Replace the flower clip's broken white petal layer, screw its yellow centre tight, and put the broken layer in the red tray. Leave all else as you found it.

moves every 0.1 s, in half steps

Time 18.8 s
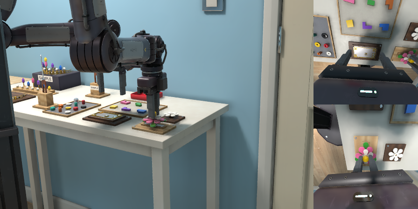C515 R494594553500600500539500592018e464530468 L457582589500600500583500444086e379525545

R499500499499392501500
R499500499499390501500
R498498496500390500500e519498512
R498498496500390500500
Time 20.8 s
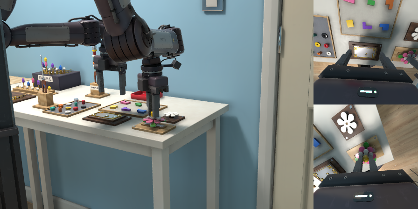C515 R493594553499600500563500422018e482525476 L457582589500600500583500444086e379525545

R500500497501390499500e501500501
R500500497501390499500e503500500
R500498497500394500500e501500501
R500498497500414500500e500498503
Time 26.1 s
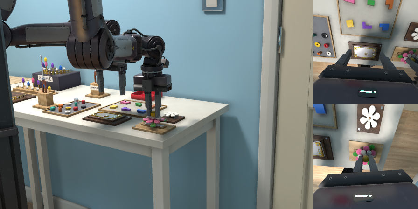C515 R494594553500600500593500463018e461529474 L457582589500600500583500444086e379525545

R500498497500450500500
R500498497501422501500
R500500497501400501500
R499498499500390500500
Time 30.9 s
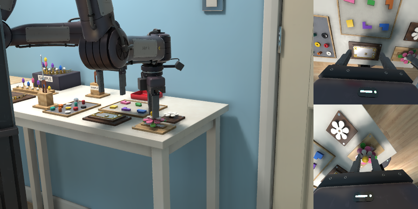C515 R494593553499600500520500402031e469529471 L457582589500600500583500444086e379525545

R499498499499610499500
R499500499499610499500
R499498499501608499500
R500498497501608499500
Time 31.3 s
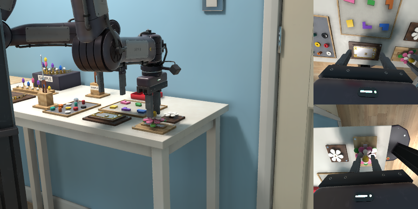C515 R494593553500600500440500420031e465529469 L457582589500600500583500444086e379525545

R500500497500610500500
R499500499500610500500
R500498497500608500500
R501498499500608500500
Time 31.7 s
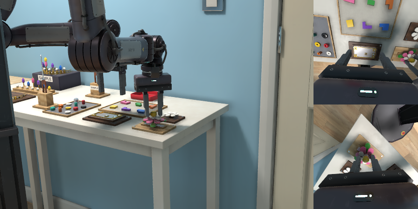C515 R494593553500600500400500491031e463529468 L457582589500600500583500444086e379525545

R499498499500610500500
R499498499499610499500
R499498499500610500500
R501498499500608500500
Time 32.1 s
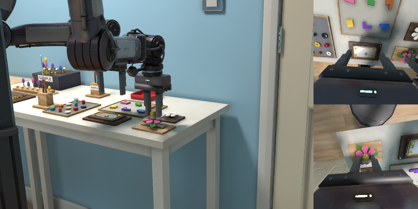C515 R494593553499600500427499568031e462529471 L457582589500600500583500444086e379525545

R500500497500608500500
R500500497500610500500
R500498497500610500500e499498513
R499498499499608499500e504500504
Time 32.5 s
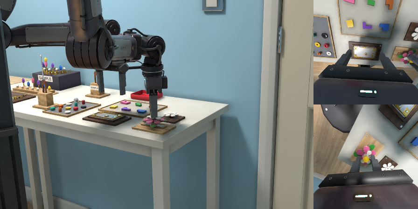C515 R494593553500600500502500600031e460529474 L457583589500600500583500444086e379525545

R500498497499608499500e504500501
R500500497500610500500e500500500
R500500497501610499500e499500499
R499498499501610499500e499500501
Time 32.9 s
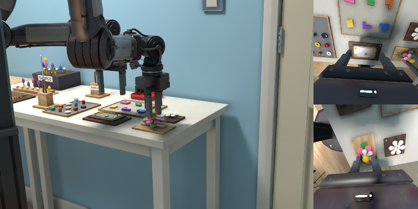C515 R494593553500600500575500566031e461529474 L457582589500600500583500444086e379525545

R499498499500606500500e497500503
R499498499501586501500
R500498497500562500469e500500500
R498500496500534500500
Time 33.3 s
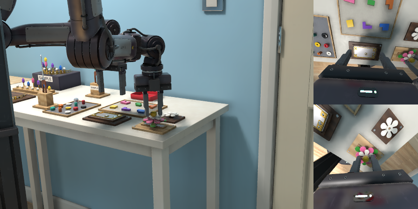C515 R494593553500600499599500514031e460528475 L457582589500600500583500444086e379525545

hold
R499498499
hold
hold
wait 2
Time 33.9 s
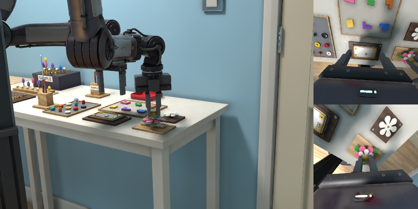C515 R494593553500600500599500513018e460528474 L457582589500600500583500444086e379525545

R500498497500476500500
R500498497500448500500
R500498497500418500500
R500500497500396500500
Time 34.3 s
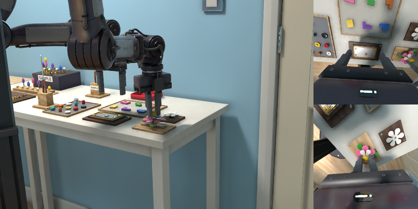C515 R494593553500600499582500557018e462529472 L457582589500600500583500444086e379525545

R500500497501386501500
R499498499501384501500
R498498496500384500500
R498498496500384500500
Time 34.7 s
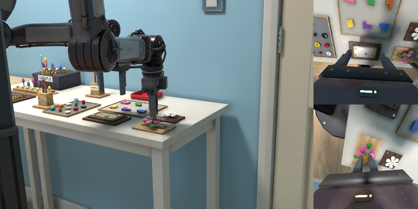C515 R494593554500600500508500600018e463529469 L457582589500600500583500444086e379525545

R498498496500384500500
R498498496499386499500
R498498496497384500500
R500500494497384500500
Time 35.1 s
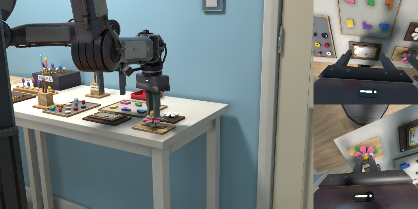C515 R494593554500600501428500569018e465529468 L457582589500600500583500444086e379525545

R500500494499384501500
R500500494499384501500
R500500494499384499500
R500500494499386499500
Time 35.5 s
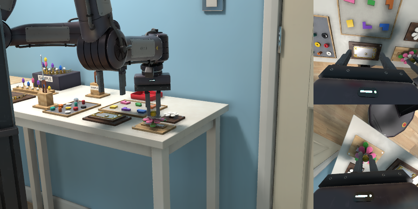C515 R493593554500600501401500488018e468529470 L457582589500600500583500444086e379525545

R501500496499386499500e534492522
R501500496499384499500
R501500496499384499500
R501500496499384499500
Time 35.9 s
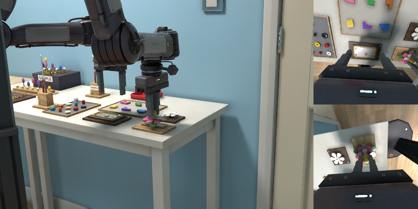C515 R493593554500600501447500415018e475527474 L457582589500600500583500444086e379525545

R501500496499384499500e542486516
R503500497499386499500e522492509
R503500497499386499500e507498504
R503500497500384500500e504500501
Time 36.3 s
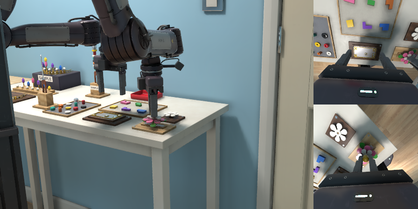C515 R493593553500600500532500405018e480525476 L457582589500600500583500444086e379525545

R503500497500384500500e500500500
R501498499501390499500e503500500
R501498499501408499500e503500500
R501498499500432500500e504498501
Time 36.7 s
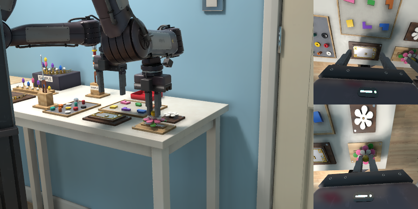C515 R494593553500600500588500453018e480526476 L457582588500600500583500444086e379525545

R499498499500464500500
R499496499e494502500
R500494497e484506499
R497492497500500500500e486504501
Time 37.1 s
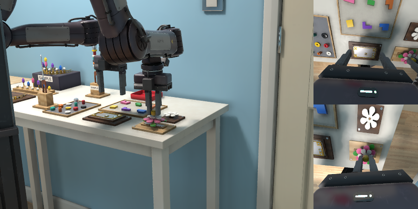C515 R494592553500600500592500462018e479526476 L457582589500600500583500444086e379525545

Re493500502
hold
hold
hold
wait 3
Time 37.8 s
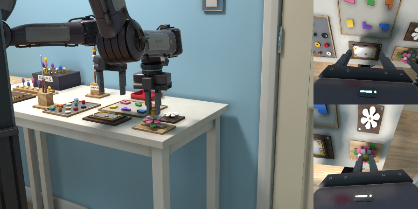C515 R494592553500600500593500462018e478526476 L457582589500600500583500444086e379525545

R500494497
R501490496e486504501 L500498497500500500497
R507484490500504500500e473508497 L505498491500500500497
R517480478500508500500e464510492 L515500484
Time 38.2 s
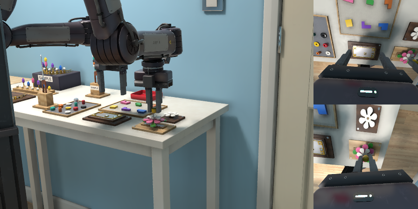C515 R495590552500600500592500460018e474527475 L458582587500600500583500444086e379525545

R536482457500516500500e458512478 L534502466
R551486438500524500500 L552504445
R561488423500528500500 L569504430500500500493
R567488420499530499500e472506475 L576506425500500500489
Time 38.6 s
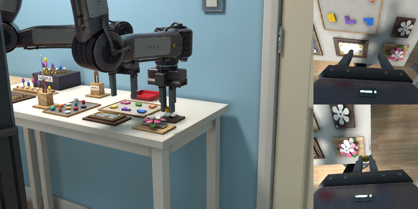C515 R507587538499600500583501444018e465529470 L471584575500600500583500444072e382527553

R567490420499530499500e475504480 L577506424
R565490422500530500500 L577506424499500499496
R563490425500528500500 L573504426
R559490432499526499500 L567502431
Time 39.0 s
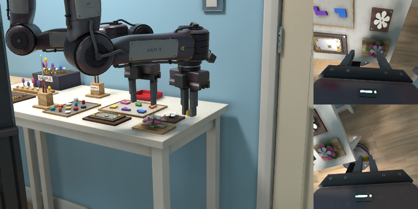C515 R520585523499600500570501429018e460530468 L485585561500600500583500444068e396530558

R544492448499520499500 L551502449
R527494467499514499500 L532502467
R511496485 L512500484
R501496496501502499500 L501498496500500500497
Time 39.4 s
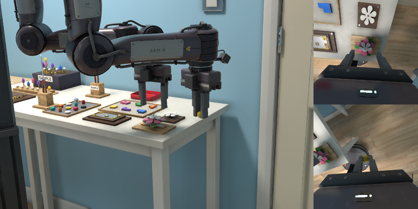C515 R527584515500600500562500421018e461530468 L494586553500600500583500444068e404530557

L497498500500502500497
R497498500500500500500
hold
L499500499500498500497
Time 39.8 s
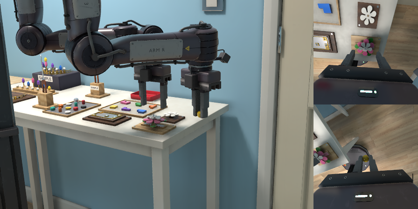C515 R527584515500600500562500421018e460530468 L494586553500600500582500443065e404530557

hold
hold
L499498501
hold
hold
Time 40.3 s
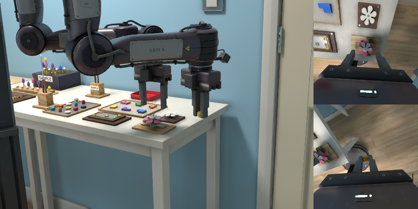C515 R527584515500600500562500421018e460530469 L494586553500600500583500444065e404530557

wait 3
R496498502 L494498500
hold
L497500500
hold
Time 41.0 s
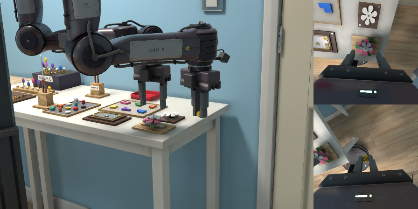C515 R526584516500600500562500421018e460530469 L493586553500600500583500444065e404530557

hold
L499504499501502499500
L497510500
L497518500500502500500
L500524500
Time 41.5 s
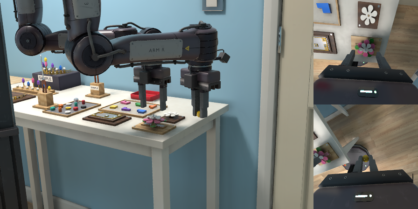C515 R526584516500600500562500421018e460530469 L493588553500600500582500443065e404530557

L500528500500502500500
L497526500500502500497
L496522499
L499518499
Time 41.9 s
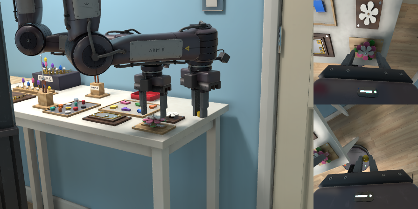C515 R526584516500600500562500421018e460530469 L493594554500600500582500442062e404530555

L499512499
L499506501
hold
hold
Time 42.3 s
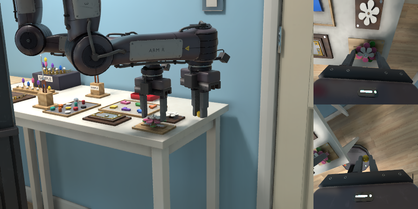C515 R526584516500600500562500421018e460530469 L493596554500600500582500442062e405530554

L499500499500500500488
hold
hold
hold
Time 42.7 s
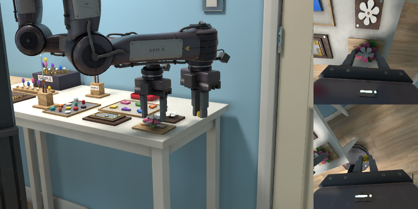C515 R526584516500600500562500421018e460530469 L493596554500600500582500442053e405530554

hold
L497498500500500500497
hold
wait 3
L499494499
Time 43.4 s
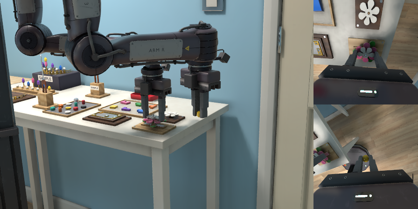C515 R526584516500600500562500421018e460530469 L493596554500600500582500442051e405530554

L499488499
L497480503
L498474509
L497466524
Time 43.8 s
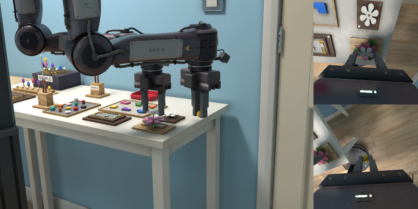C515 R526584516500600500562500421018e460530469 L493592555500600500582500442051e404530555

L494464543
L491472570
L488482594
L487492613500498500500
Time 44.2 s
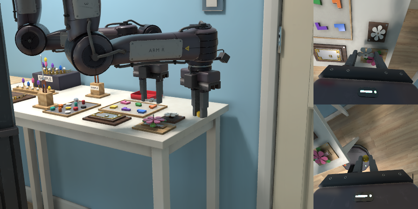C515 R526584516500600500562500421018e460530469 L492586572500600500582500442051e403530557

L486500620
L486502622500498500500
L487500625501498499500
L487502625501498499500
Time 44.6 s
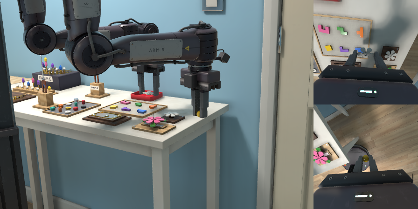C515 R526584516500600500562500421018e460530469 L489587600500600499583500444051e408530558

L487502625
L488500624500498500500
L488500624
L486506620503498500500
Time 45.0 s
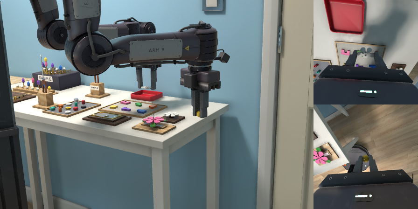C515 R526584516500600500562500421018e460530469 L486588628500600499583499445051e418528566

L487510613503498500500
L488514600
L490518585
L493516558
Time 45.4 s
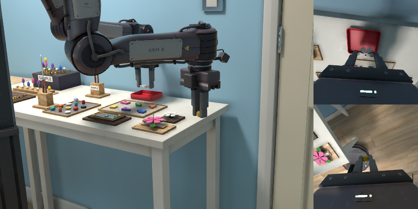C515 R526584516500600500562500421018e460530468 L484592649500600499584500445051e426523579

L495508536
L497502516
hold
hold
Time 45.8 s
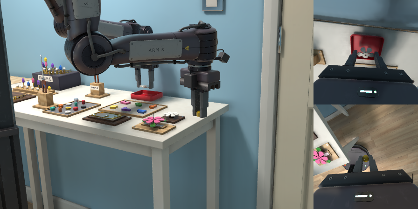C515 R526584516500600500562500421018e460530468 L484593652500600500584500445051e427521583

L498498496
hold
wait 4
L501496496
hold
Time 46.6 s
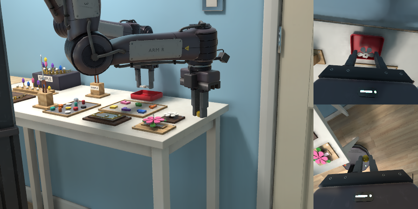C515 R526584516500600500562500421018e460530468 L484593652500600500584500445051e427521583

hold
hold
L499506499
L500516497
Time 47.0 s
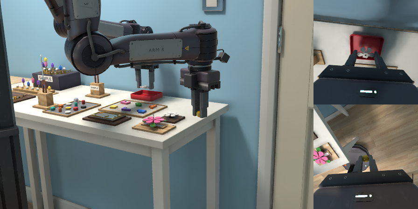C515 R526584516500600500562500421018e460530468 L484594652500600500584500445051e427521583

L500526497
L501532499
L500530497
L499522499
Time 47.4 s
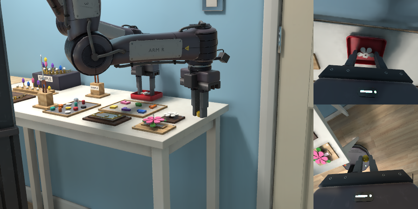C515 R526584516500600500562500421018e460530468 L485601652500600500584500445051e429520585

L499514499
L499506499500500500510
hold
hold
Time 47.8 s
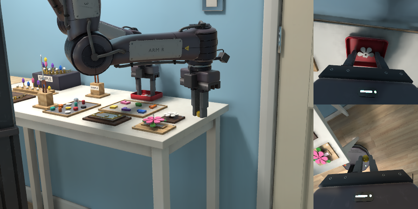C515 R526584516500600500562500421018e460530468 L485603652500600500584500445061e430519586

hold
hold
hold
L498490496
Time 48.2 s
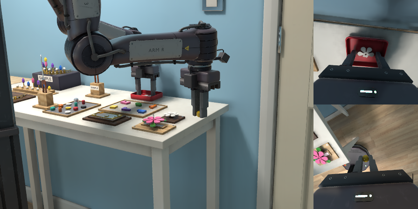C515 R526584516500600500562500421018e460530468 L485603652500600500584500445061e430519586

L500478494
L504464487
L510454474
L519454447500498500500
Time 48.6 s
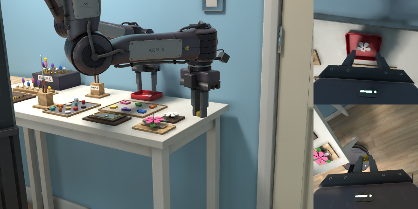C515 R526584516500600500562500421018e460530469 L486594648500600500584500446061e428521582

L527462422500494500500
L531476404500490500500
L533488392500488500503
L532494386500486500500
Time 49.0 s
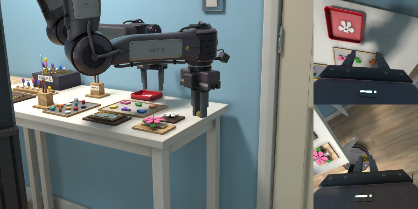C515 R526584516500600500562500421018e460530469 L493590627500600500588500452061e424526571

L532496386500484500504
L532498386500486500500
L532500386500486500503
L531498388500484500500
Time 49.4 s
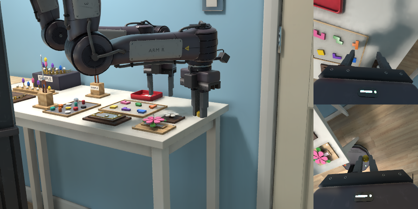C515 R526584516500600500562500421018e460530469 L501590602500600501593500463067e421528563

L531498388499484499500
L528498391497486500500
L526498400499488501500
L522496425500490500500
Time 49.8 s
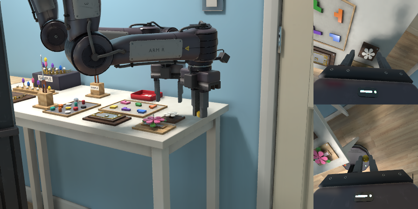C515 R526584516500600500562500421018e460530469 L507590579500600500596500473067e421528558

L513496453500494500500
L505498477
hold
L497500500
